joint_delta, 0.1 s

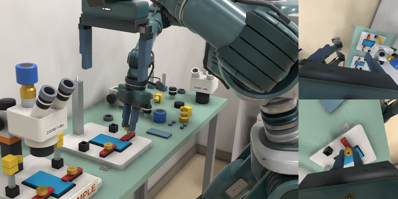R joints 90 29 -111 116 -107 64 -138, 378 -53 48, 11 13 -99, -76 65 0, 25. L joints 151 76 -118 113 -64 112 -71, 329 366 351, 1 0 -100, 94 -35 1, 110. Torso joints 361. Base. Camera 175 1018 541, 12 -93 -35, -99 -15 4

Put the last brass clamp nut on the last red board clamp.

R489497494494486493503475
